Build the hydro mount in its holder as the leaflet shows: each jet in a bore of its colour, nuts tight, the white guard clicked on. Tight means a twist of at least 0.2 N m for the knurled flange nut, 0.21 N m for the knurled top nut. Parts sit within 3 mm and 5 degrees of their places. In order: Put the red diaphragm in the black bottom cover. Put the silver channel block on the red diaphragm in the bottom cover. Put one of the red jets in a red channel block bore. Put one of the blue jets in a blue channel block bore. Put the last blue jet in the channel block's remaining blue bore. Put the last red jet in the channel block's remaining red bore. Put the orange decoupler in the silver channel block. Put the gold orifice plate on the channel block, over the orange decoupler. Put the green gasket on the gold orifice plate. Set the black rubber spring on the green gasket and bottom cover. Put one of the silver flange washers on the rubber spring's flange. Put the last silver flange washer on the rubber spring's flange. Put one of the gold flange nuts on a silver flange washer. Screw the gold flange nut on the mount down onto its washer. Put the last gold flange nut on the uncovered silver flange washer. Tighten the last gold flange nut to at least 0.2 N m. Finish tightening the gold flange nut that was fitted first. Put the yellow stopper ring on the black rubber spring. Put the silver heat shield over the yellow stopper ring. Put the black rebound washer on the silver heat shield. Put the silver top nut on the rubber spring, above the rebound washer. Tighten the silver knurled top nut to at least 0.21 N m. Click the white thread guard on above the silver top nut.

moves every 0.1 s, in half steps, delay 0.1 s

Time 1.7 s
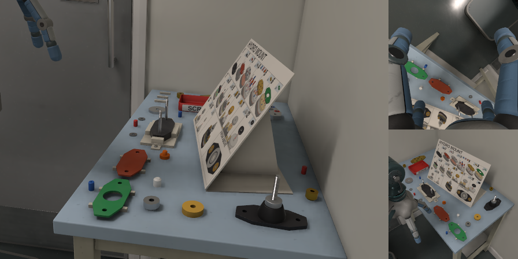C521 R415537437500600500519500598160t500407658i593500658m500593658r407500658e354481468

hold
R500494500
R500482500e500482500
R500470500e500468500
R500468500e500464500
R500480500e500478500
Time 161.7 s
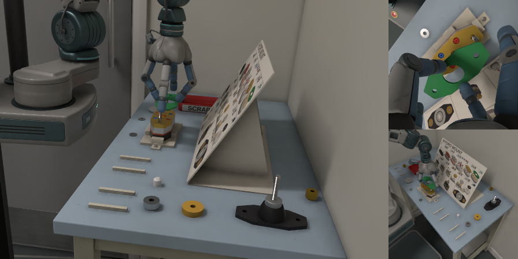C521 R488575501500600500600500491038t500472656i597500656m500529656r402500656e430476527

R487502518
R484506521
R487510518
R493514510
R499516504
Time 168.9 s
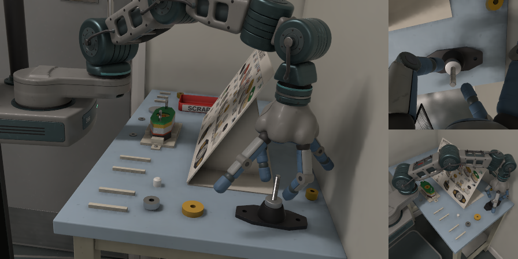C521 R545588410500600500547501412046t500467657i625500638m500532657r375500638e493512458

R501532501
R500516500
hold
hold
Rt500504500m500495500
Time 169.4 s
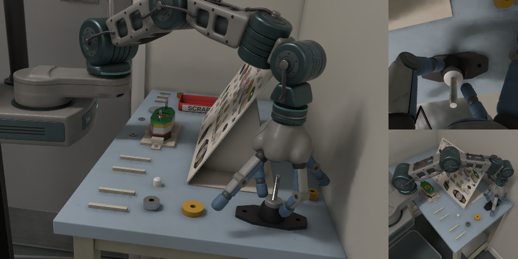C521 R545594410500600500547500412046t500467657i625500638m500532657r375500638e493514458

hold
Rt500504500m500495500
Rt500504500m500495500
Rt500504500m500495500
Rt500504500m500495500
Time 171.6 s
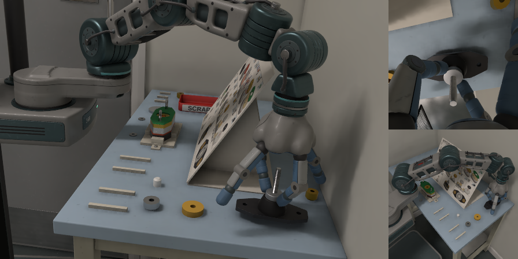C521 R545586410500600500547500412027t500476657i613500647m500522657r386500646e492510459

R491402503500504500500t500507497i497500502m500488495r505500504e489466503
R483402503500506500500t500508496i496500502m500487494r506500504e486466506
R472412505500508500500t500509497i495500503m500486494r507500504e479460510
R445438512500516500500t500509496i495500503m500485493r505500503e460442522
R416462520500524500500t500510496i494500504m500484492r506500503
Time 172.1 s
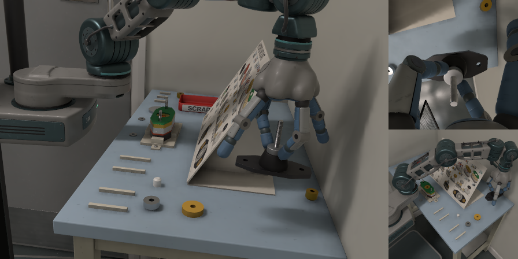C521 R540563411500600499542499409026t500477657i607500651m500522657r394500651e486499462

R399478531501530501500t500511495i494500503m500483491r506500503
R398484538501532501500
R398490541501534501500i497500501m500483492r504500502
R399488546501536501500i497500501
R405488554501538501500
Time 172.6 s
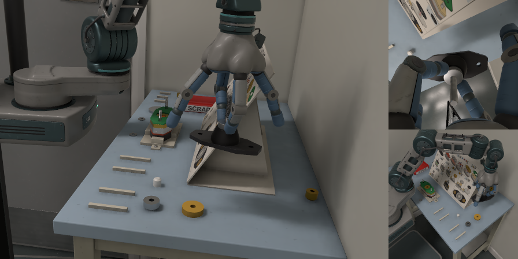C521 R517559418501600500518500402026t500477657i600500654m500522657r400500655e471488475

R410490560500538503500
R417496567500538503500
R424498571501538501500
R433502577501538501500
R438504580501538501500
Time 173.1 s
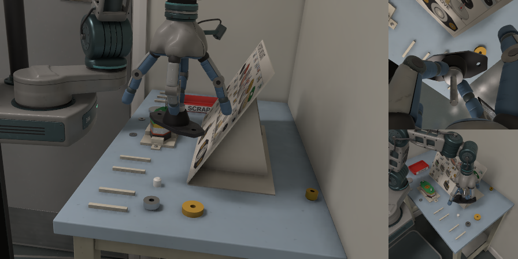C521 R492557436501600500480500402026t500477656i598500655m500522657r402500655e453478499

R447506586500538503500
R455504591501538501500
R464504597501538501500
R468504601501538501500
R475504606501536501500
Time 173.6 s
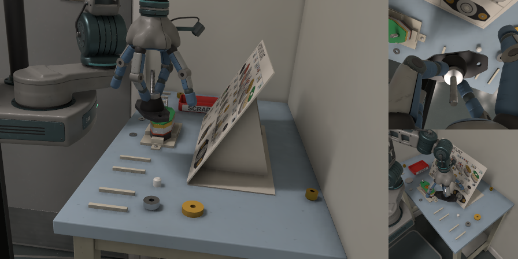C521 R479559460501600500448500415026t500477656i598500655m500522657r402500655e438475520

R483504609501536501500
R490504610501534501500
R496506610501534501500
R502510605501532501500
R506516595501528501500
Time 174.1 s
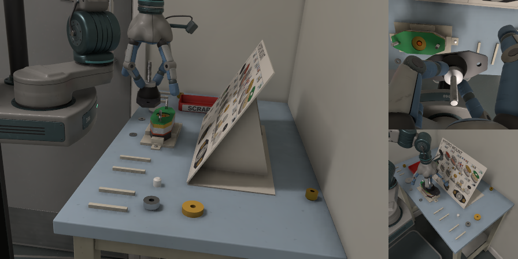C521 R476561489500600499423499436025t500477656i598500655m500521657r402500655e422476534

R506526569501520499500
R504534544501512499500
R503522520
hold
R500498500
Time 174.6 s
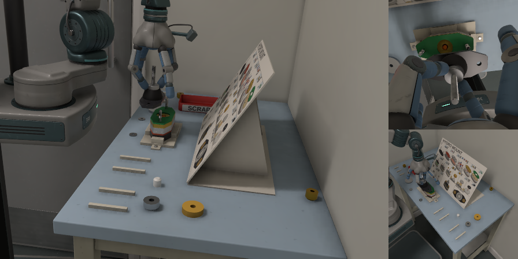C521 R477568502500600499415499447025t500477656i598500655m500521657r402500655e418476534

hold
hold
R517500506
R532502513500502500500
R537506515
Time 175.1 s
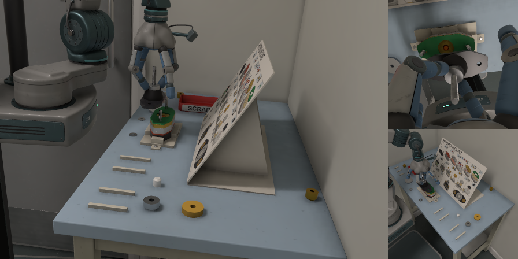C521 R479568503500600500416500446025t500477656i598500655m500521657r402500655e420476532

R530508513
R515512507
R506514503
R500516500
R499516499
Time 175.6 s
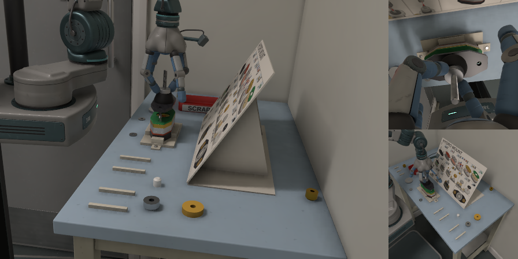C521 R484571505500600500415500447025t500477656i598500655m500521657r402500655e424475530

R499516499
R500516500
R500516500
R500514500
R500508500
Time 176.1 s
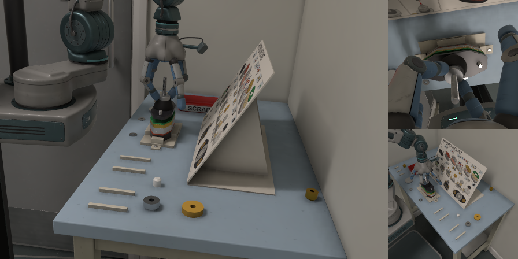C521 R484576505500600500415500447025t500477656i598500655m500521657r402500655e427475529

hold
hold
hold
R499504499
R499508499
hold
